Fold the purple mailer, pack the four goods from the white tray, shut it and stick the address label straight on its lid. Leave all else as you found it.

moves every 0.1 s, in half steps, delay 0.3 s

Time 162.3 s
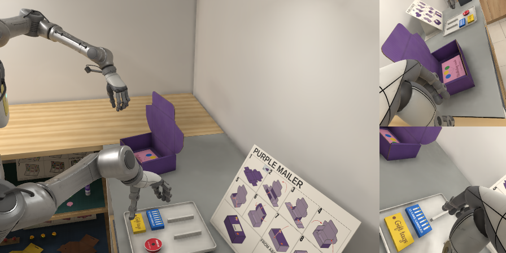C526 R473675475500600501567500574103t508488632i525613635m507615634r489615630e411610383 L424662640500600500429500570028t515472634i525427635m507427635r489427632e327577668

hold
hold
hold
hold
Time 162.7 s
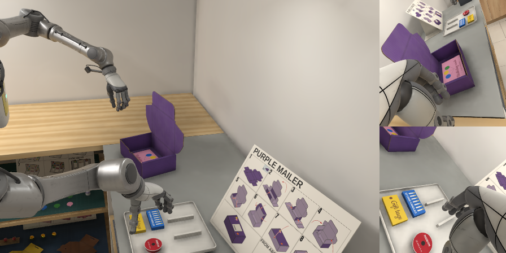C526 R475675463500600501565499576103t508488632i525613635m507615634r489615630e409595377 L424662640500600500429500570028t515472634i525427635m507427635r489427632e327577668

hold
L496498502
hold
hold
hold
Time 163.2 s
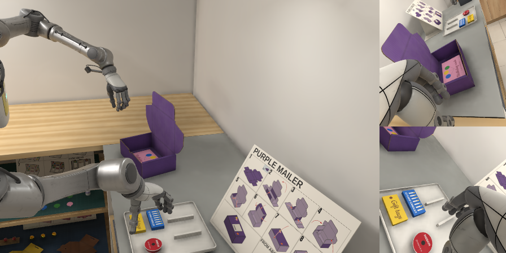C526 R475675463500600500565500576103t508488632i525613635m507615634r489615630e409595377 L424662640500600500429500570028t515472634i525427635m507427635r489427632e327577668

R502512502t501505501i500496501m500496501r500496501
R505526505t501508501i500492501m500493501r500492501
R507538505t502510501i500490500m500490501r500490501
R509544505t501508500i500494498m500490500r500489500
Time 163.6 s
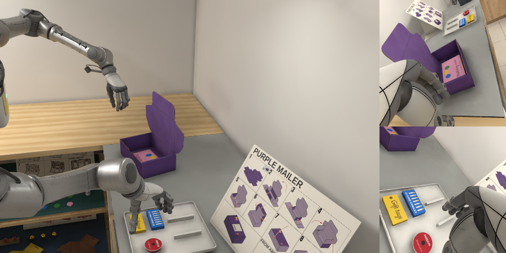C526 R475675463500600500565500576103t508488632i525613635m507615634r489615630e409595377 L423662640500600500429500570028t515472634i525427635m507427635r489427632e327577668

R509546507t501508500i500497498m500489500r500490500
R509544507i500499499m500495500r500495500
R505542505t501506500i500496500m500495500r500495500
R504538502i500497500m500499500
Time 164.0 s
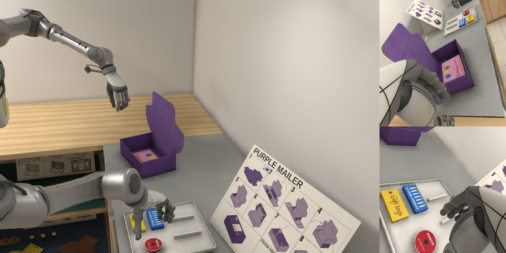C526 R477684464500600500565500576085t510500634i525600636m507603635r489603631e409603379 L423662640500600500429500570028t515472634i525427635m507427635r489427632e327577668

R500534502t500509501i500494501m500497500
R500530500t500501500i500498500
R498530500
R498530500
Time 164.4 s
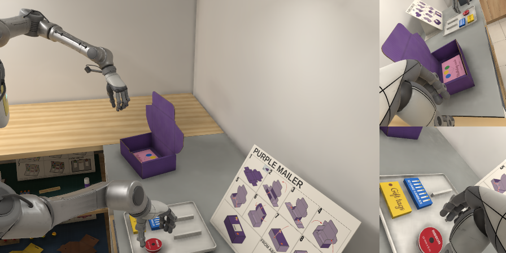C526 R479692465500600500565500576075t511506634i525597635m507597635r489597631e410611382 L423662640500600500429500570028t515472634i525427635m507427635r489427632e327577668

R498526500
R498518500
R498510500
hold
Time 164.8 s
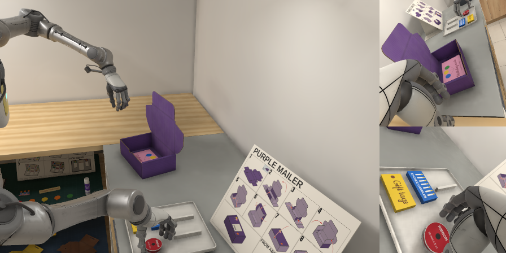C526 R479699465500600500565500576072t511507634i525595635m506596635r489596631e409616384 L423662640500600500429500570028t515472634i525427635m507427635r489427632e327577668

hold
Rt500502500i500498500m500498500r500498500
Rt501506500i500494500m500495500r500495500
Rt501509500i500491500m500491500r500492500
Rt502511500i500489500m500489500r500490500
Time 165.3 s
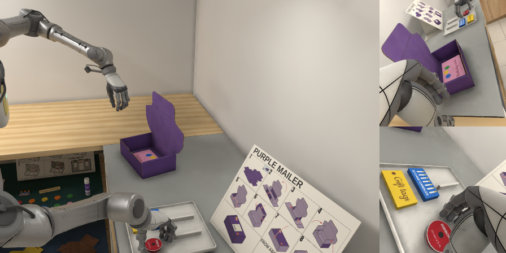C526 R479701465500600500565500576072t511507634i525595635m506595635r489596631e408618385 L423662640500600500429500570028t515472634i525427635m507427635r489427632e327577668

Rt502511500i500489500m500488500r500489500
Rt502510500i500489500m500489500r500489500
Rt500499500i501500500m500501500r500495500
Rt500504500i500499500m500502500
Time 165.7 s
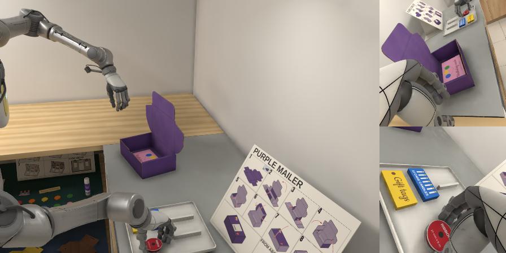C526 R479701465500600500565500576052t513517634i525585635m506585635r489586631e408618385 L423662640500600500429500570028t515472634i525427635m507427635r489427632e327577668

Rt501510499i499498499m500501499
Rt501512498i499495499m500498499
Rt500510498
Rt501511499i499492499m500495500r500498500
Rt500510499
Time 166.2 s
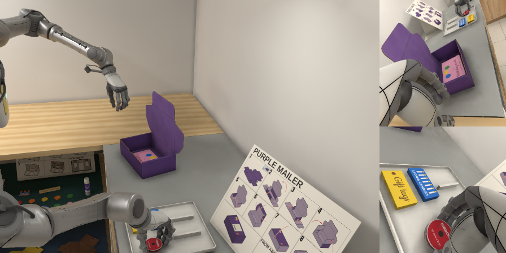C526 R479701465500600500565500576049t513518634i525583635m506584635r489579631e408618385 L423662640500600500429500570028t515472634i525427635m507427635r489427632e327577668

Rt500510499
Rt500511498
R498494498t500511498
R498468498t500511498
R498436500t500511499
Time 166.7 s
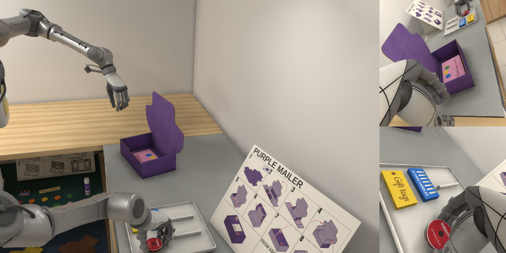C526 R479701465500600500565500576048t513519634i525583635m506583635r489578631e408618385 L423662640500600500429500570028t515472634i525427635m507427635r489427632e327577668

R498408502t500511499
R497394510t500511499m500496499
R494398532500502500500t500511498
R491414557500504500500t500511498
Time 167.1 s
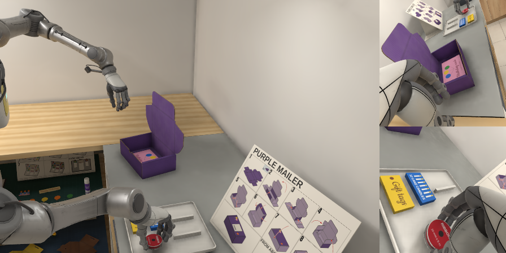C526 R479695465500600500565500576048t513519634i525583635m506583636r489577631e409613383 L423662640500600500429500570028t515472634i525427635m507427635r489427632e327577668

R488446585500508502500t500511498
R486472603500510502500t500511498
R485490611500508500500t500511498
R484496613500508500500t500511499
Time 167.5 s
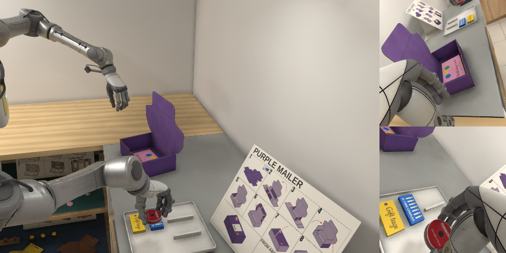C526 R478675471500600500566500575048t513519634i525583635m506583635r489577631e413604381 L423662640500600500429500570028t515472634i525427635m507427635r489427632e327577668

R482498613500510500500t500511499
R482500613502510498500t500511499
R483500611502508498500t500511498
R483498611500508500500t500511498
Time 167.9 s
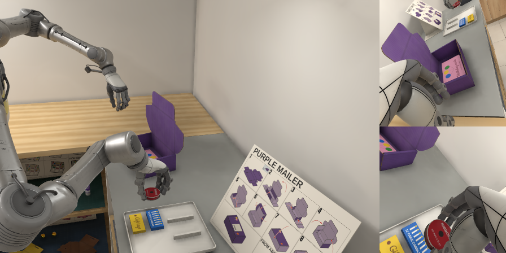C526 R475672493499600500571501570048t513519634i525583635m506583635r489577631e421622395 L423662640500600500429500570028t515472634i525427635m507427635r489427632e327577668

R485498611500510500500t500511498
R485500611500510500500t500511498
R483500611500510500500t500511499
R483498611500508498500t500511499
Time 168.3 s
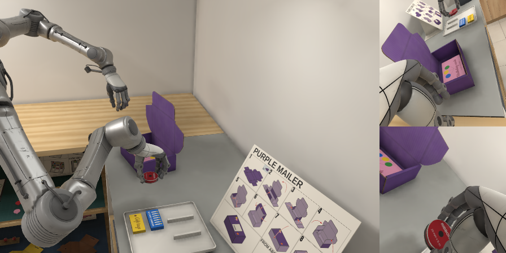C526 R473672514500600500575500566048t513519634i525583635m506583635r489577631e429638416 L423662640500600500429500570028t515472634i525427635m507427635r489427632e327577668

R485498609502508498500t500511499
R485498609502510500500t500511498e514514619
R483498609502510500500t500511498e510506618
R485500609500510498500t500511498e504502617
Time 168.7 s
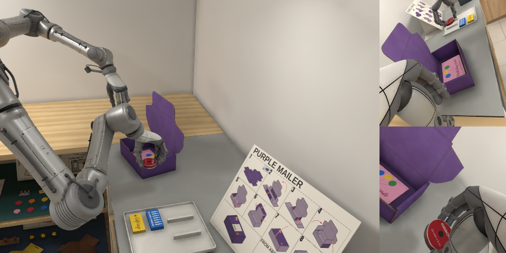C526 R470672537499600500580501560048t513518634i525583635m506583635r489577631e434647441 L423662640500600500429500570028t515472634i525427635m507427635r489427632e327577668

R487502607500508498500t500511499e501498613
R492508598502508500500t500511499e498494602
R508530569t500511499e494494566
R522552539502502498500t500511498e494498534
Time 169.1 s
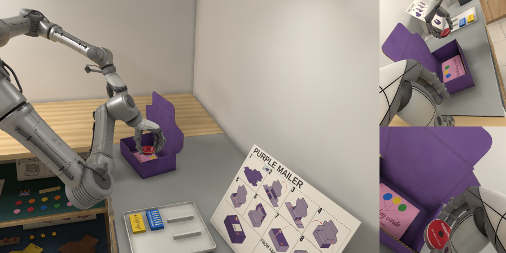C526 R466672564500600500584501554048t513519634i525583635m506583635r489577631e435649466 L423662640500600500429500570028t515472634i525427635m507427635r489427632e327577668

R521564511t500511498
R510568497t500511498
R501570494502500500500t500511498
R498568496t500511499
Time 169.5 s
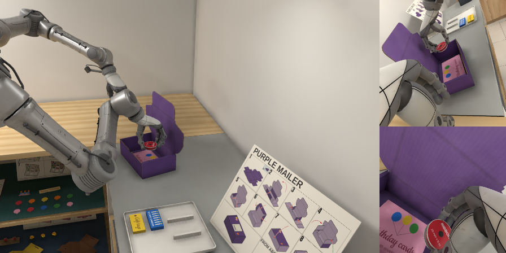C526 R467678580500600499586501551048t513518634i525583635m506583635r489577631e434648481 L423662640500600500429500570028t515472634i525427635m507427635r489427632e327577668

R498558496t500511499
R498542496t500511499
R500522496t500511498
R500508496t500511498
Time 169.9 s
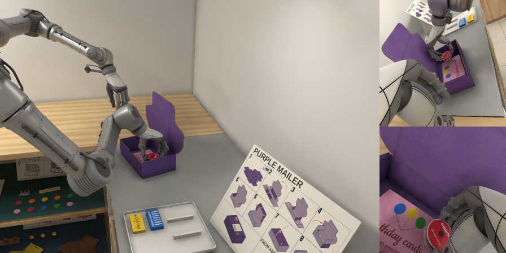C526 R469693580500600500586501551048t513519634i525583635m506583635r489577631e431652480 L423662640500600500429500570028t515472634i525427635m507427635r489427632e327577668

Rt500511498
R498498498t500511499
Rt499511499
Rt499511499
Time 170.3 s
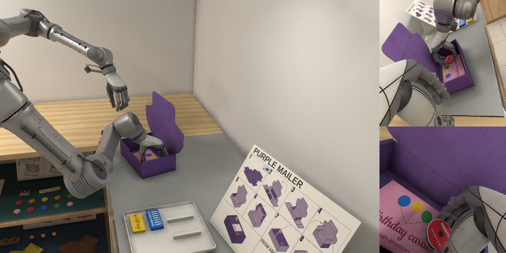C526 R469699580500600500586500551048t513519634i525583635m506583635r489577631e429653480 L423662640500600500429500570028t515472634i525427635m507427635r489427632e327577668

R500498496t499512498
Rt499512498
Rt499511498
Rt499511498
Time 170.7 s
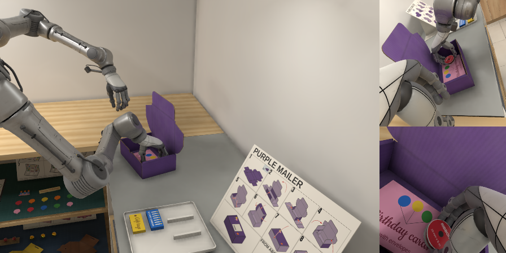C526 R469699580500600500586500551048t513518634i525582635m506583635r489577631e429653480 L423662640500600500429500570028t515472634i525427635m507427635r489427632e327577668

Rt499511498
Rt499511498
R498496498t500506500i500497500m500498500
R498494498t500500501i500499500m500499500
Rt500499500i500501500m500501500r500501500
R500494498
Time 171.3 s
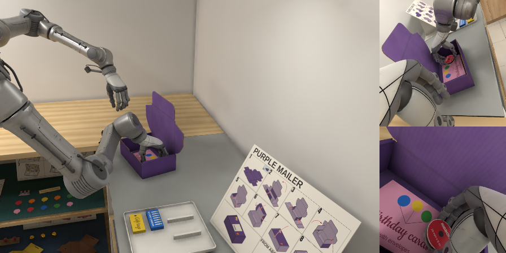C526 R469699580500600500586500551048t513518634i525583635m506583635r489577631e429653480 L423662640500600500429500570028t515472634i525427635m507427635r489427632e327577668

R500480496t500500499i500501500m500502500r500502500e512490501
R498456496t500499500i500501500r500502500e518486502
R496430498t499495500i500505500m500505500r500506500e521484507
R496408498i500506500m500505500r500509500e525482511
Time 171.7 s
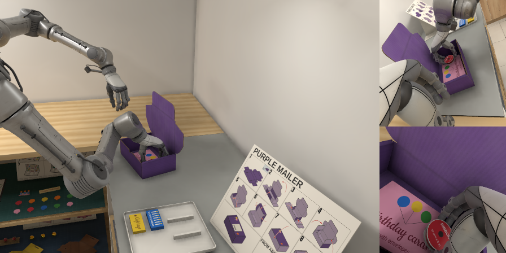C526 R469698580500600500586500551051t513517634i525584635m506584636r489578631e429653480 L423662640500600500429500570028t515472634i525427635m507427635r489427632e327577668

R488404482500498500500i500504500r500510500e524482499
R473416460500492500500
R471444438498482500500
R483474419498472500500
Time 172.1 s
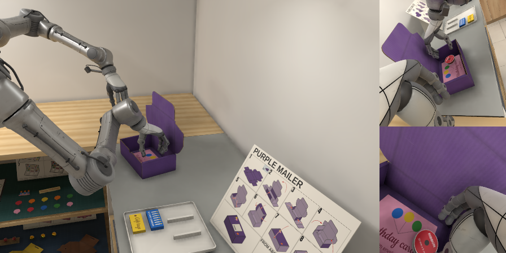C526 R468683580500600501586500551060t512512634i525589635m506589636r489586631e433650480 L423662640500600500429500570028t515472634i525427635m507427635r489427632e327577668

R497494409500464502500
R501500405500462502500
R499502407500462502500
R499502407500462502500e516460385
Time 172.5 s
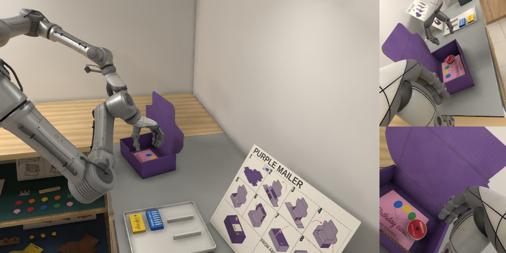C526 R464673567501600500578499563061t512512634i525589635m506590635r489591631e436649469 L423662640500600500429500570028t515472634i525427635m507427635r489427632e327577668

R499502407500462502500
R501500407500462500500
R501502407500464500500
R501502407500464502500
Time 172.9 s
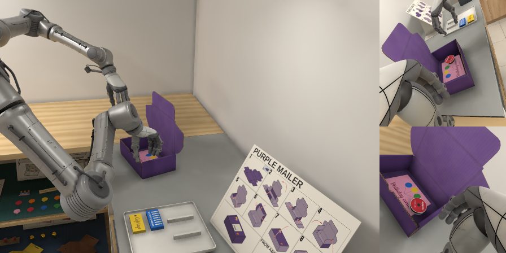C526 R464674548500600500558500582061t512512634i525589635m506590635r489591631e438644444 L423662640500600500429500570028t515472634i525427635m507427635r489427632e327577668

R499502407500462502500
R501500407500462502500
R501500407500462502500
R501502407500464502500
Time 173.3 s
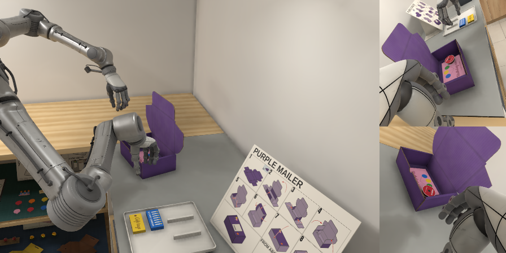C526 R464674530500600500534500594061t512512634i525589635m506590635r489591631e439632422 L423662640500600500429500570028t515472634i525427635m507427635r489427632e327577668

R499502407500464500500
R499502407500462500500
R501500407500462502500
R503500410500464502500
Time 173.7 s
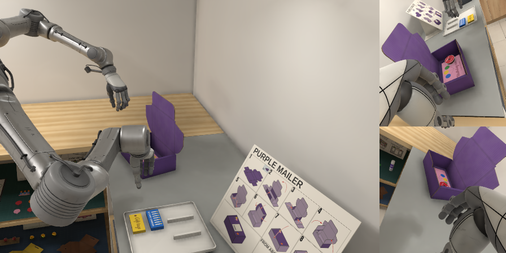C526 R464674511500600500508500600061t512512634i525589635m506590635r489591631e439613405 L423662640500600500429500570028t515472634i525427635m507427635r489427632e327577668

R502500420500468502500
R500500434500474502500
R500500454498482500500
R499498478
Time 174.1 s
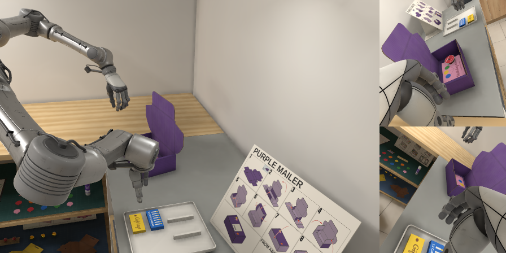C526 R465675493500600501482500598061t512512634i525589635m506590635r489591631e438594395 L423662640500600500429500570028t515472634i525427635m507427635r489427632e327577668

hold
R500498500500500502500
hold
hold
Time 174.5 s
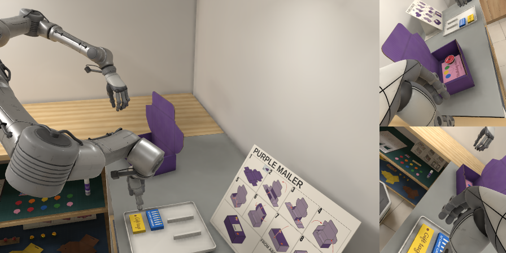C526 R464675485500600500471500596061t512512634i525589635m506590635r489591631e436587392 L423662640500600500429500570028t515472634i525427635m507427635r489427632e327577668

hold
hold
hold
R496500500
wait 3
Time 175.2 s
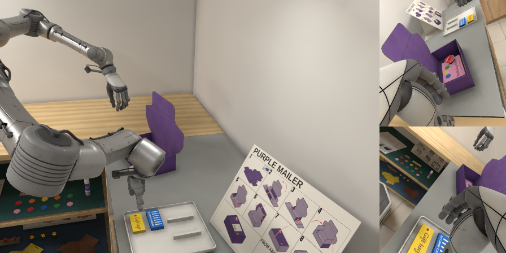C526 R465675485499600500471500596061t512512634i525589635m506590635r489591631e436587393 L423662640500600500429500570028t515472634i525427635m507427635r489427632e327577668

R498512504t500498500i500503500m500503500r500502500
R495528507t499494500i500506500m500506500r500506500
R493540511t499491500i500509500m500509500r500509500
R493544511t498490500i500510500m500510500r500511500
